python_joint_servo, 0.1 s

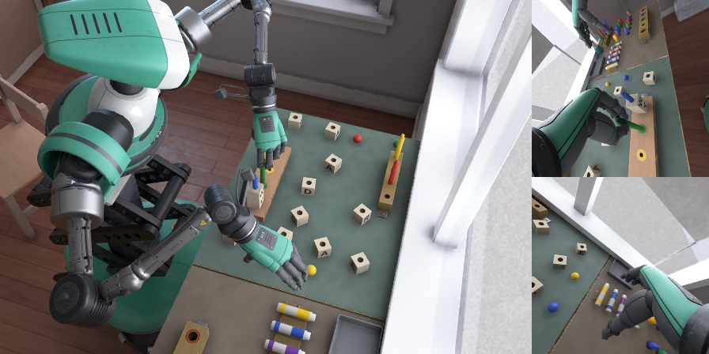R joints 81 63 -38 117 64 -92 40, 562 -267 175, 0 0 -100, 100 0 0, 96, tips 15 -12 123, 21 106 124, 4 106 125, -13 107 122, -28 104 102. L joints 141 54 -111 131 97 -47 17, 435 40 125, 1 1 -100, -50 87 0, 4, tips 16 -35 124, 24 -54 125, 6 -54 125, -10 -41 58, -21 -40 53. Torso joints 104. Base. Camera 708 -805 1157, -19 60 -78, 95 31 1
right.servo_j([1.407, 1.106, -0.657, 2.040, 1.115, -1.606, 0.702])
right.gripper.move(0.096)
right.move_thumb(0.015, -0.012, 0.123)
right.move_index(0.021, 0.106, 0.124)
right.move_middle(0.004, 0.106, 0.125)
right.move_ring(-0.013, 0.107, 0.122)
right.move_little(-0.028, 0.104, 0.102)
left.servo_j([2.465, 0.940, -1.935, 2.293, 1.691, -0.818, 0.304])
left.gripper.move(0.004)
left.move_thumb(0.016, -0.035, 0.124)
left.move_index(0.024, -0.054, 0.125)
left.move_middle(0.006, -0.054, 0.125)
left.move_ring(-0.010, -0.041, 0.058)
left.move_little(-0.021, -0.040, 0.053)
torso.move(0.104)
base.move(0.000, 0.000, 0.000)

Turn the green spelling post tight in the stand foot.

right.servo_j([1.401, 1.107, -0.660, 2.039, 1.113, -1.601, 0.701])
left.servo_j([2.268, 0.925, -1.779, 2.135, 2.021, -0.921, -0.367])
left.gripper.move(0.000)
left.move_thumb(0.015, -0.049, 0.119)
left.move_index(0.022, -0.047, 0.122)
left.move_middle(0.006, -0.047, 0.122)
left.move_ring(-0.010, -0.041, 0.057)
left.move_little(-0.021, -0.040, 0.052)
torso.move(0.106)
